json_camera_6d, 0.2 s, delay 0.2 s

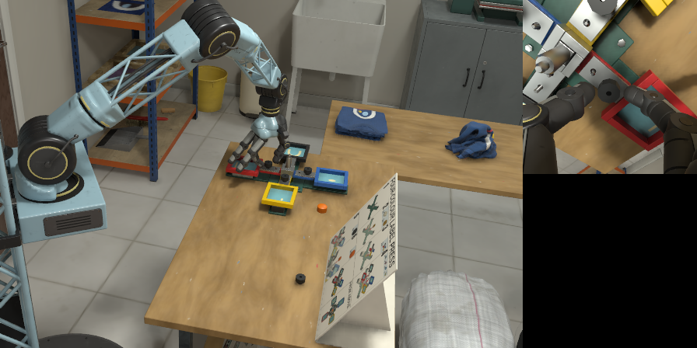R 24 -49 2091, -3 85 53, -88 23 -41, 33, tips 0 -30 176, 30 125 157, 0 27 178, -30 125 157. Base. Camera 1117, 7 -85 -52
{"arm": {"position": [0.024, -0.049, 2.091], "rotation": [0.472, 0.479, -0.740, -0.881, 0.228, -0.414], "gripper": 0.033, "thumb": [0.000, -0.030, 0.176], "index": [0.030, 0.125, 0.157], "middle": [0.000, 0.027, 0.178], "ring": [-0.030, 0.125, 0.157]}, "base": [0.000, 0.000, 0.000]}

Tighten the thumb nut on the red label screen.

{"arm": {"position": [0.024, -0.047, 2.093], "rotation": [0.653, 0.432, -0.622, -0.756, 0.328, -0.566], "gripper": 0.025, "thumb": [0.000, -0.025, 0.176], "index": [0.030, 0.124, 0.157], "middle": [0.000, 0.022, 0.178], "ring": [-0.030, 0.124, 0.158]}, "base": [0.000, 0.000, 0.000]}
